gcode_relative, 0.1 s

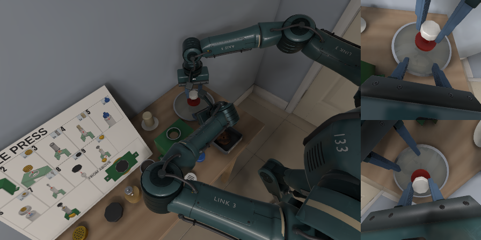R 571 7 850, 0 0 -100, 66 75 0, 38. L 506 28 807, 65 -21 -73, -30 -96 1, 60. Base. Camera 200 394 1446, 44 -36 -82, -71 -70 -8

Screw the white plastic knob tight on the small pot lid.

T1 G91 G1 X0.0 Y0.0 Z0.0 A0.0 B0.0 C-3.3 S0.0
T2 G91 G1 X0.0 Y0.0 Z0.0 A0.0 B0.0 C0.0 S60.0
